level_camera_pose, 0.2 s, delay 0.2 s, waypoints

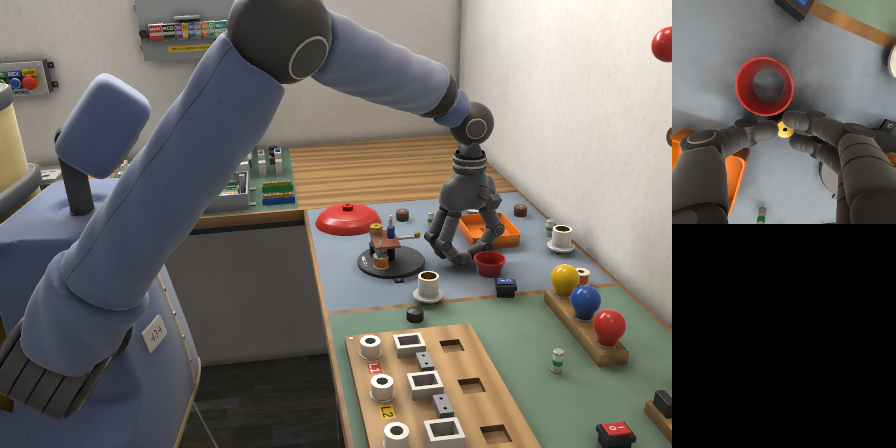R 223 558 1088, -1 100 -1, -93 -1 -37, 8, tips 0 -18 159, 15 7 160, -15 18 160. Base. Camera 571, -2 40 92, 100 4 0
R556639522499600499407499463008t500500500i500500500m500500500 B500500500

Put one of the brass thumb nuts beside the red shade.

R556641522499600499407499463000t500505497i500500501m500492495 B499500500
